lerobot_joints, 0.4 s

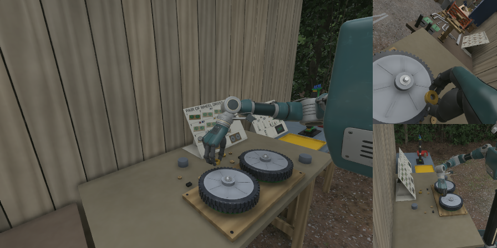R joints 49 38 -59 101 85 -71 -45, 471 -24 140, 1 0 -100, -6 100 0, 25, tips 15 26 124, 24 66 126, 6 66 125, -10 42 57, -22 41 52. Torso joints 776. Base. Camera 23 437 501, 77 -56 -31, -60 -80 -5
{"j1.pos": 48.9, "j2.pos": 38.4, "j3.pos": -58.5, "j4.pos": 100.9, "j5.pos": 84.5, "j6.pos": -70.5, "j7.pos": -44.8, "grip.pos": 26, "thumb_x.pos": 15.2, "thumb_y.pos": 25.7, "thumb_z.pos": 124.3, "index_x.pos": 23.9, "index_y.pos": 65.6, "index_z.pos": 125.5, "middle_x.pos": 5.8, "middle_y.pos": 65.5, "middle_z.pos": 125.2, "ring_x.pos": -9.9, "ring_y.pos": 41.7, "ring_z.pos": 56.7, "little_x.pos": -21.5, "little_y.pos": 41.2, "little_z.pos": 51.5, "t1.pos": 775.6, "forward.pos": 0.0, "left.pos": 0.0, "turn_left.pos": 0.0}

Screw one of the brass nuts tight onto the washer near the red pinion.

{"j1.pos": 45.8, "j2.pos": 40.1, "j3.pos": -60.5, "j4.pos": 110.3, "j5.pos": 85.7, "j6.pos": -72.6, "j7.pos": -48.1, "grip.pos": 11, "thumb_x.pos": 16.3, "thumb_y.pos": 42.3, "thumb_z.pos": 119.8, "index_x.pos": 22.7, "index_y.pos": 57.1, "index_z.pos": 123.3, "middle_x.pos": 5.5, "middle_y.pos": 58.1, "middle_z.pos": 122.8, "ring_x.pos": -10.0, "ring_y.pos": 42.0, "ring_z.pos": 56.4, "little_x.pos": -20.5, "little_y.pos": 40.6, "little_z.pos": 52.0, "t1.pos": 775.5, "forward.pos": 0.0, "left.pos": 0.0, "turn_left.pos": 0.0}
